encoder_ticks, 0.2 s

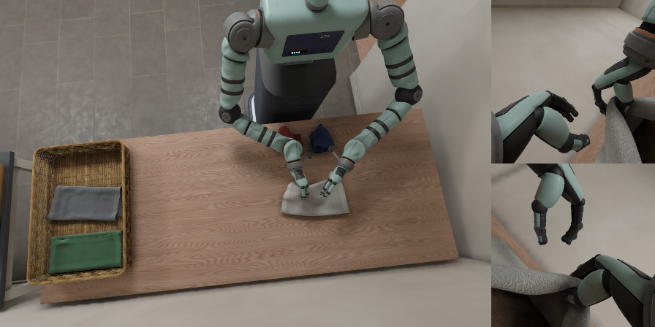R joints 39 22 -57 85 -28 -60 106, 584 -35 75, 71 9 -70, 70 8 71, 5, tips 13 32 103, 17 49 105, 4 49 104. L joints 44 39 -58 91 -35 -19 101, 575 41 116, 57 -45 -69, -55 43 -72, 34, tips 13 -16 104, 18 -63 105, 4 -63 105. Torso joints 285. Base. Camera 651 -268 1186, -20 1 -98, 9 100 -1
2487,2296,1402,3019,1731,1362,3253,5,13,32,103,17,49,105,4,49,104,2547,2496,1386,3087,1650,1837,3192,34,13,-16,104,18,-63,105,4,-63,105,285,0,0,2048

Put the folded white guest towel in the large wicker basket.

2490,2301,1407,3036,1743,1354,3239,0,14,44,99,17,39,102,3,46,103,2551,2523,1361,3119,1652,1790,3234,40,13,-14,104,18,-65,105,4,-65,105,285,0,0,2048
